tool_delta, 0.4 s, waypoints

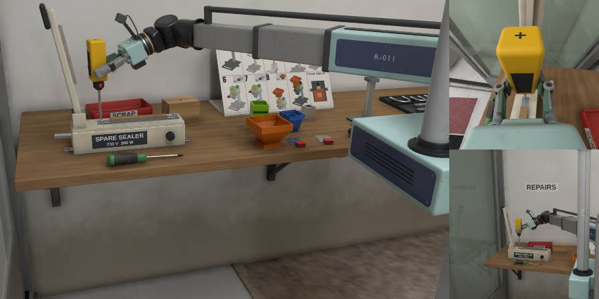R -328 315 1323, -80 40 -45, -49 0 87, 41. Base. Camera 1296, 1 37 93, 100 -3 0

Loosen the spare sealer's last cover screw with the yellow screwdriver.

R495500502500500500490 B500500500
